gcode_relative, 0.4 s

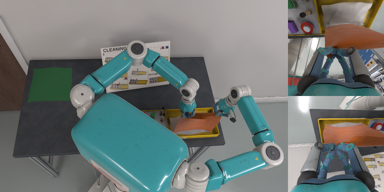R 468 -243 1041, -10 11 -99, 9 99 10, 3, tips 0 -10 121, 5 0 118, 0 6 119, -5 0 118. L 355 -113 1041, -6 -22 -97, 100 -8 -5, 0, tips 0 5 119, 6 0 120, 0 -7 121, -5 0 119. Base. Camera -249 -158 2167, 44 22 -87, 57 -82 8

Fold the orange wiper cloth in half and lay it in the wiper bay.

T1 G91 G1 X16.1 Y12.6 Z-17.3 A0.7 B-0.5 C0.0 S0.0
T2 G91 G1 X15.5 Y12.6 Z-17.5 A1.2 B-1.4 C0.1 S0.0
